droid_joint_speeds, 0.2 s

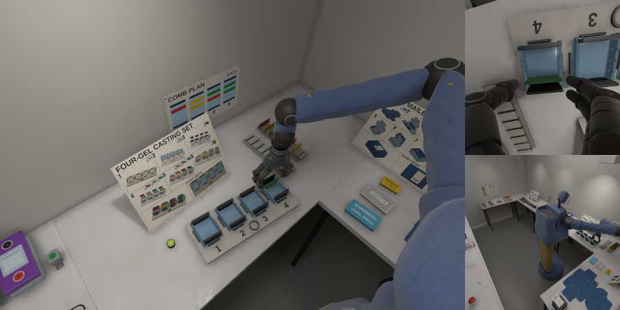R joints 102 57 -119 119 -70 -3 68, 628 -365 74, 0 0 -100, 16 99 0, 90, tips 0 -56 177, 15 54 179, -15 59 178. Torso joints 726. Base. Camera 196 169 1001, 51 -38 -77, -55 -83 5

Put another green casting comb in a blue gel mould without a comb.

[0.29, 0.05, -0.02, -0.07, -0.13, 0.26, -0.14, 0.42, 0.000, 0.000, 0.000, 0.000, 0.000, 0.000, 0.000, -0.007, 0.000, -0.006, 0.000, 0.000, 0.00]
